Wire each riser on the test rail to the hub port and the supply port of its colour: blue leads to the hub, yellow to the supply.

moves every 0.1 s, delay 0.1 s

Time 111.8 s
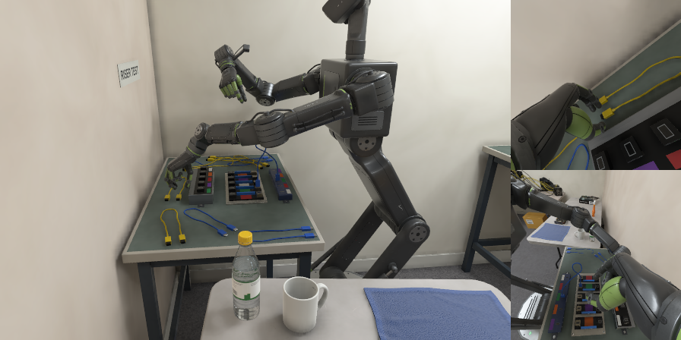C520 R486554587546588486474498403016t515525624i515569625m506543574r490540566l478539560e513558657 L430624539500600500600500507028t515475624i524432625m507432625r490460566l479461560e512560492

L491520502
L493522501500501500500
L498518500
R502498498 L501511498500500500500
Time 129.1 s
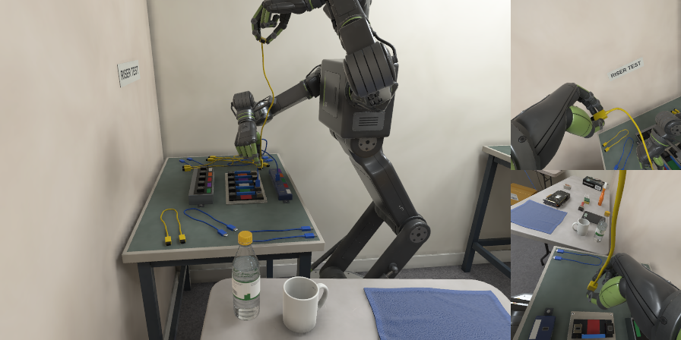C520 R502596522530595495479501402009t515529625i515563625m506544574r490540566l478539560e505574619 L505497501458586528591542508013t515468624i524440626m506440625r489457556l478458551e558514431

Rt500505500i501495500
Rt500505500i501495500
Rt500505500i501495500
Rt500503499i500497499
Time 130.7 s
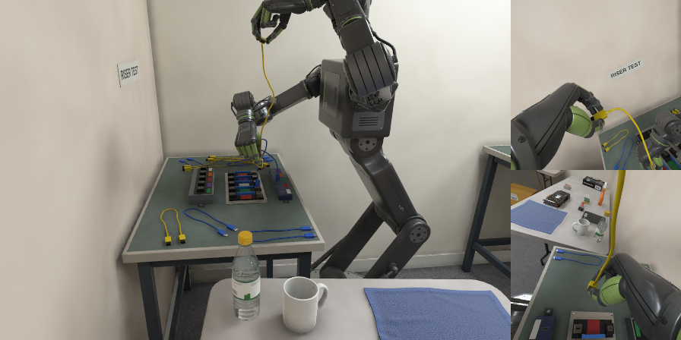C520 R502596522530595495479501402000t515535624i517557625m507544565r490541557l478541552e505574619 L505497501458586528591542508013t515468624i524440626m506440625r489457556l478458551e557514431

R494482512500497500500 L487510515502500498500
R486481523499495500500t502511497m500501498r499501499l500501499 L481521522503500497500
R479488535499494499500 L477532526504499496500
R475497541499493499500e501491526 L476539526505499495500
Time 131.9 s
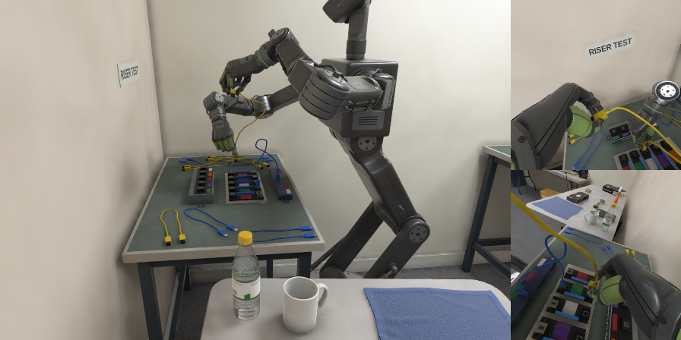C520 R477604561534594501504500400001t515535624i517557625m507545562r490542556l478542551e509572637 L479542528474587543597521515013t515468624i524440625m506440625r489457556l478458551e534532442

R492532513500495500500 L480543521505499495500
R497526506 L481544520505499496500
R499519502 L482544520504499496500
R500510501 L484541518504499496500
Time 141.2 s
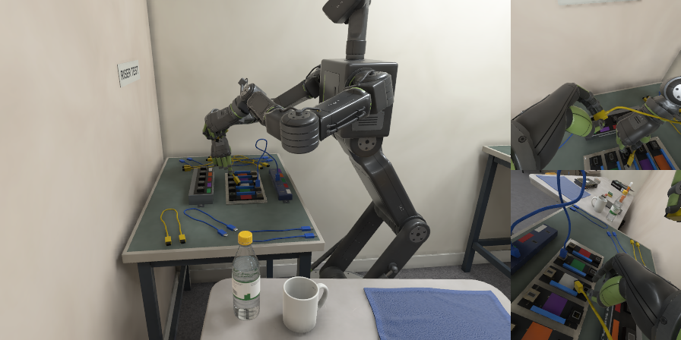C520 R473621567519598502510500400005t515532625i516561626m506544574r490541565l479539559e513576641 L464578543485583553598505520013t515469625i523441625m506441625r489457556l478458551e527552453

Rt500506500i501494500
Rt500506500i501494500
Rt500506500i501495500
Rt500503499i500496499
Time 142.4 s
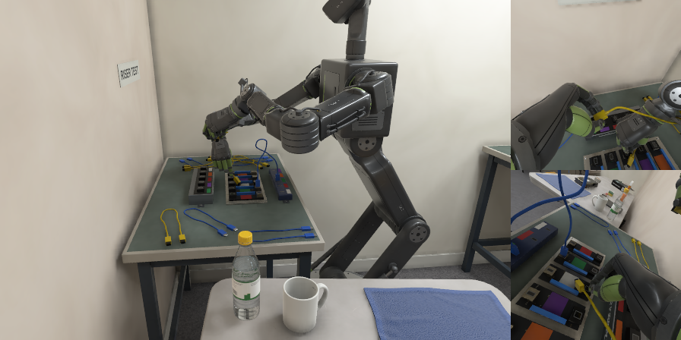C520 R474624567519598502510500401000t515541624i517553626m506544569r490541561l478540555e514578641 L464578543485583553598505520013t515469625i523441625m506441625r489457556l478458551e527552453

hold
hold
Rt500503499i500497499
Rt500497500i499503500m500500502r500499501l501500501
Rt500488500i499512500m500500505r500498503l501499503
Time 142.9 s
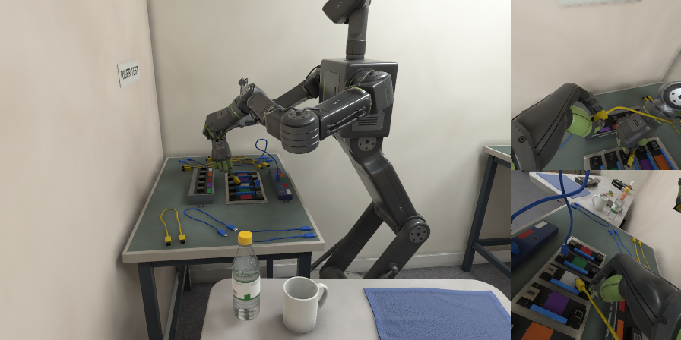C520 R474624567519598502510500401000t515541624i516553626m506544568r490541561l478540555e514578641 L464578543485583553598505520012t515468624i523441625m506441625r489457556l478458551e527552453

Rt500484500i499516500m500500506r500498504
Rm500500502r500500502l500499503
Rt500494500i499506500m500500501r500500502
Rm500500501r500501501
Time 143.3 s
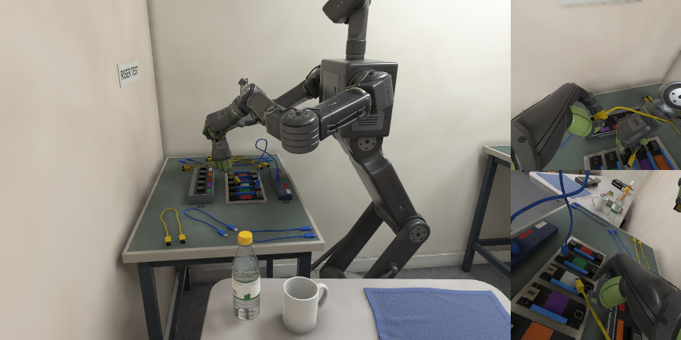C520 R474624567519598502510500401015t515526624i515568626m506544573r490540565l479539559e514578641 L464578543485583553598505520012t515468624i523441625m506441625r489457556l478458551e527552453

hold
hold
hold
R501496499
R499488499
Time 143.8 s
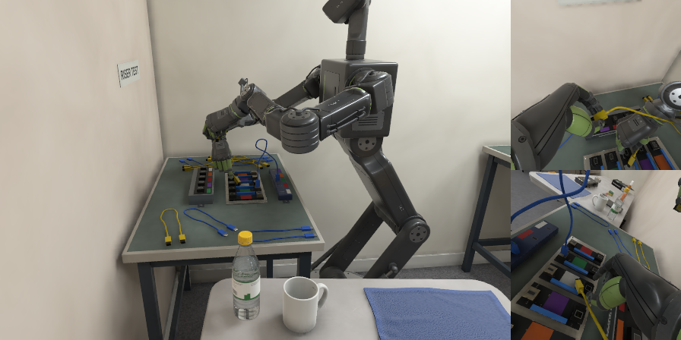C520 R474624567519598502510500401016t515525624i515568626m507544574r490540566l479539559e514578641 L464578543485583553598505520012t515468624i523441625m506441625r489457556l478458551e527552453

R497479499 L501499500
R496474500
R497476500
R499484500
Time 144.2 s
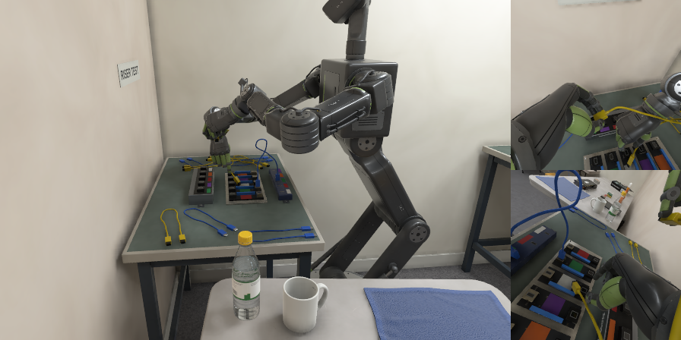C520 R472616567519598502510500400016t515525624i515568626m507544574r490540566l479539559e512574641 L464578543485583553598505520012t515468624i523441625m506441625r489457556l478458551e527552453

R500493500
hold
hold
R489490501499503499500 L501491500i500505498
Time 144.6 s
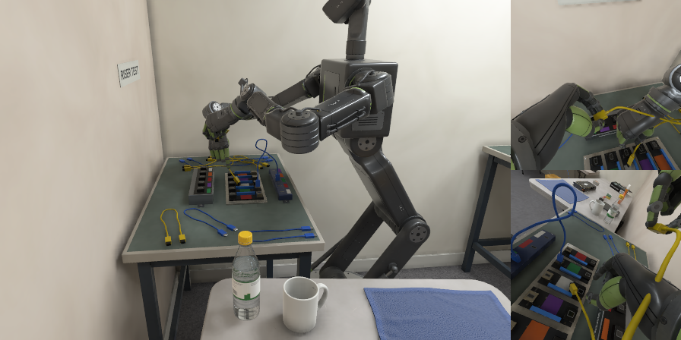C520 R472613567519598502510500400016t515525624i515568626m507544574r490540566l479539559e511573641 L464578543485583553598505520012t515468624i523441625m506441625r489457556l478458551e527552453

R476481504499508498500 L502482501499500500500
R464476512499511497500 L504471504497500501500
R459477519500513496500 L506463507495500501500
R457478526500514496500 L508456511493500502500
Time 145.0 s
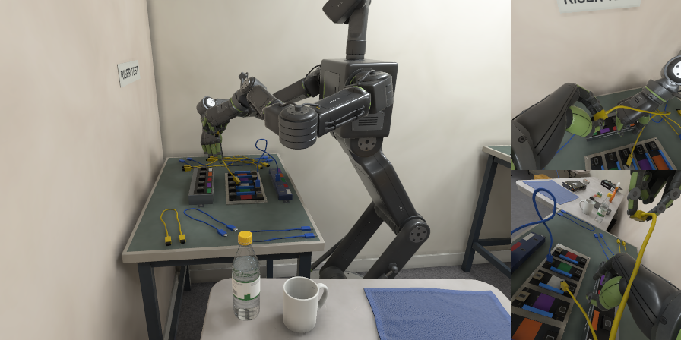C520 R460606570522597499498499400016t515525624i515568626m507544574r490540566l479539559e507567637 L465570544484585551598506519013t515468624i524441625m506441625r489457556l478458551e523545455

R458481531499514496500 L510452514490500502500
R461482535499514496500 L511451515489500502500
R465484537499514496500 L510450515489500503500
R473486539500513496500 L509450513488500503500
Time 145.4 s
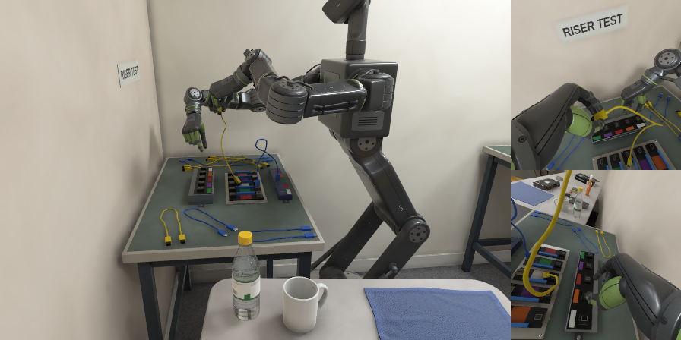C520 R442598584528596492476499403016t515525624i515568626m507544574r490540566l479539559e502558634 L468550549482590539598512518013t515468624i524441625m506441625r489457556l478458551e517529464

R484489537500512497500 L508449510489500502500
R500492527500509498500e504494518 L507450508491500502500
R511495515500506498500e510504523 L506453506493501502500
R512498506501503499500 L505455504
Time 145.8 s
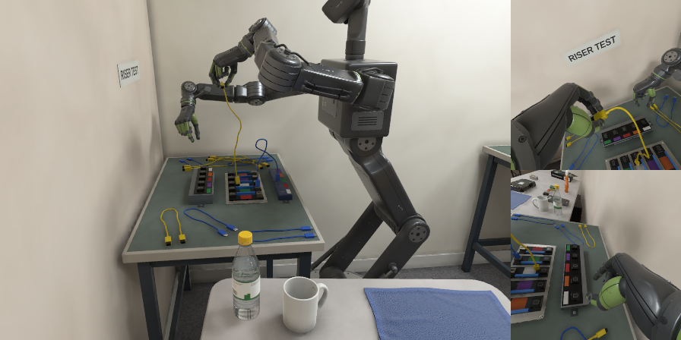C520 R437594597531594487462500408016t515525624i515568626m507544574r490540566l479539559e503555640 L470529553479595525597518516013t515468624i524441625m506441625r489457556l478458551e516512474

L503458501
L501466499
L501474498
L501482499m499507497
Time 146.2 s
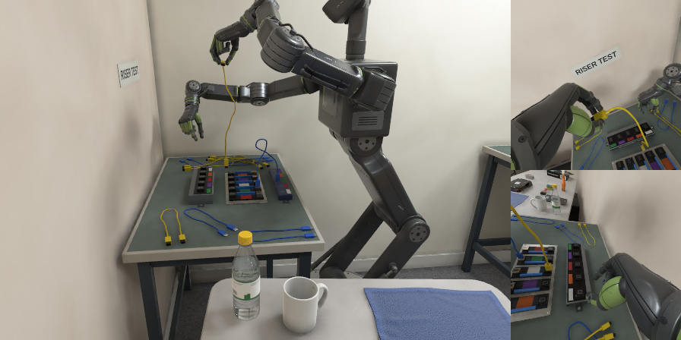C520 R439594598531594487460500408016t515525624i515568626m507544574r490540566l479539559e504556642 L471513554478595523597519515013t515468624i524441625m506441625r489457556l478458551e518503478

R502498500 L502488500
L502493500
hold
hold
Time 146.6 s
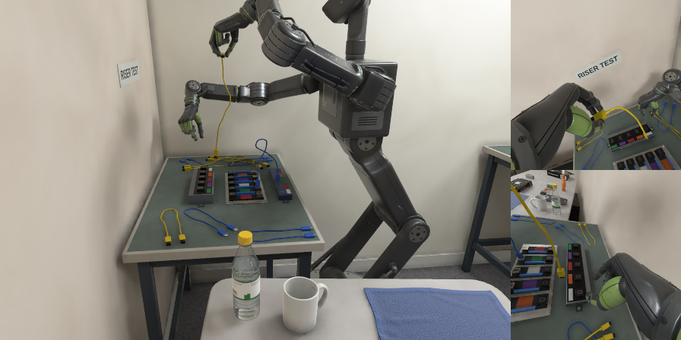C520 R439594598531594487460500408016t515525624i515568626m507544574r490540566l479539559e504556642 L471508554478595523597519515013t515468624i524441625m506441625r489457556l478458551e518502479

L501499498
hold
hold
hold
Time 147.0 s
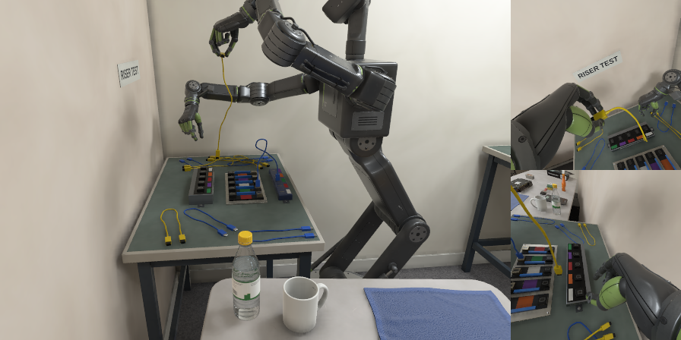C520 R439594598531594487460501408016t515525624i515568626m507544574r490540566l479539559e504556642 L471508554478595523597519515013t515468624i524441625m506441625r489457556l478458551e518502479

hold
hold
R502498498 L502499498
hold
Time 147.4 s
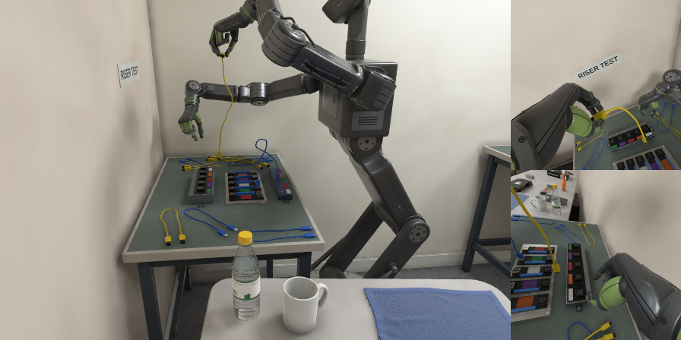C520 R439594598531594487460500408016t515525624i515568626m507544574r490540566l479539559e504556642 L471508554478595523597519515013t515468624i524441625m506441625r489457556l478458551e518502479

hold
hold
hold
hold
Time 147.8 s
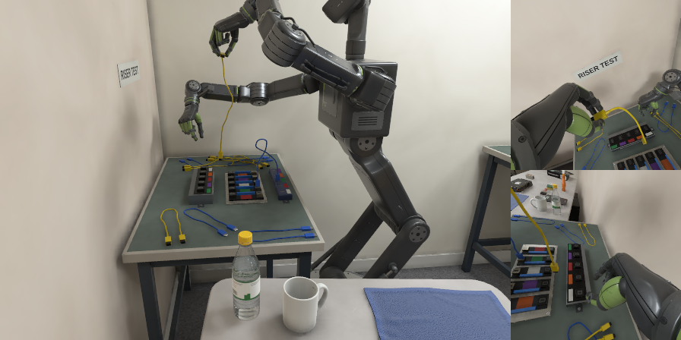C520 R439594598531594487460500408016t515525624i515568626m507544574r490540566l479539559e504556642 L471508554478595523597519515013t515468624i524441625m506441625r489457556l478458551e518502479

hold
hold
hold
hold
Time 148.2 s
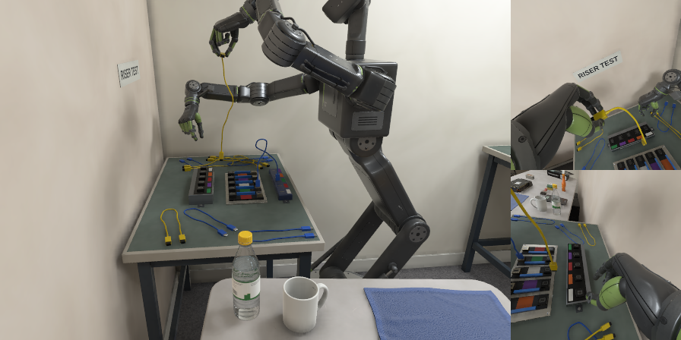C520 R439594598531594487460500408016t515525624i515568626m507544574r490540566l479539559e504556642 L471509554478595523597519515013t515468624i524441625m506441625r489457556l478458551e518502479

hold
hold
hold
hold
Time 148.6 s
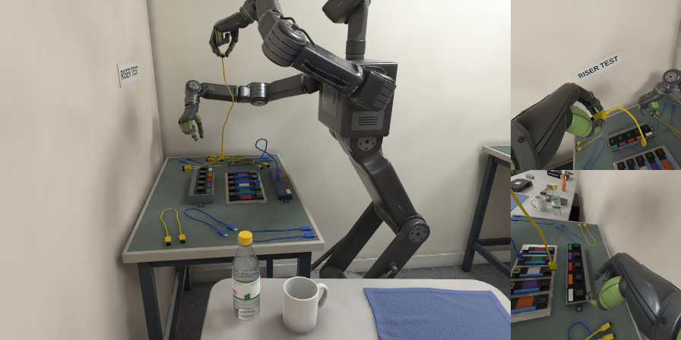C520 R439594598531594487460500408016t515525624i515568626m507544574r490540566l479539559e504556642 L471509554478595523597519515013t515468624i524441625m506441625r489457556l478458551e518502479

hold
hold
hold
hold
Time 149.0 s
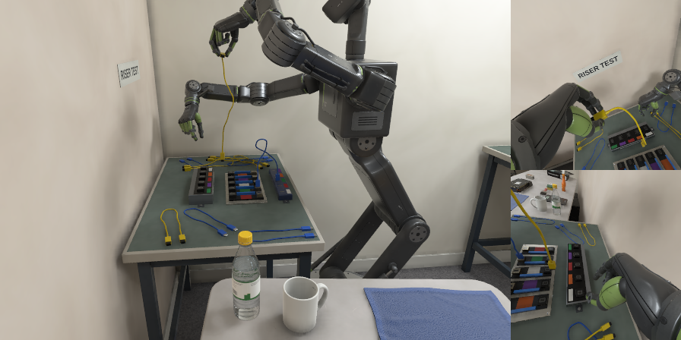C520 R439594598531594487460500408016t515525624i515568626m507544574r490540566l479539559e504556642 L471509554478595523597519515013t515468624i524441625m506441625r489457556l478458551e518502479

hold
hold
hold
hold
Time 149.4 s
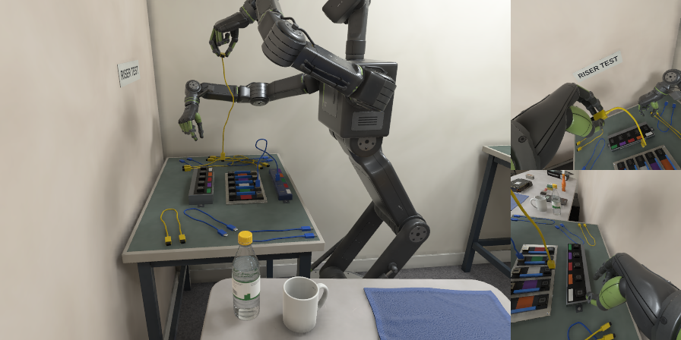C520 R439594598531594487460500408016t515525624i515568626m507544574r490540566l479539559e504556642 L471509554478595523597519515013t515468624i524441625m506441625r489457556l478458551e518502479

hold
hold
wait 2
R506508490500493501500
R512516481500486502500
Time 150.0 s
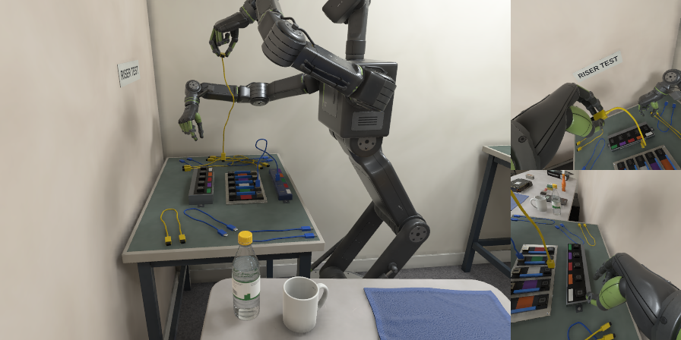C520 R439594598531594487461500408016t515525624i515568626m507544574r490540566l479539559e504556641 L471508554478595523597519515013t515468624i524441625m506441625r489457556l478458551e518502479

R518519476500482502500
R522516477500481503500
R525512479500482503500
R526507483500484502500
